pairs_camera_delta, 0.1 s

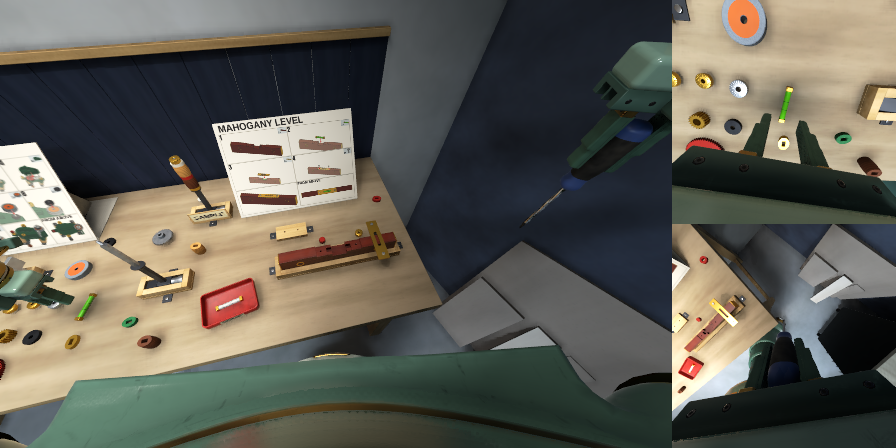R 353 -88 304, 2 58 82, 97 19 -16, 29. L -676 183 541, 0 58 82, 100 -4 2, 36. Base. Head -4 54. Camera 628, 0 -58 -81

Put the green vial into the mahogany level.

R: position x=+0 y=+0 z=-1 grip=-29 | L: position x=+0 y=+0 z=+0 rotation rx=+0.1 ry=-0.2 rz=+0.2 | base forward=+0 left=+0 turn_left=+0.0 | head pan=-0.1 tilt=+0.0
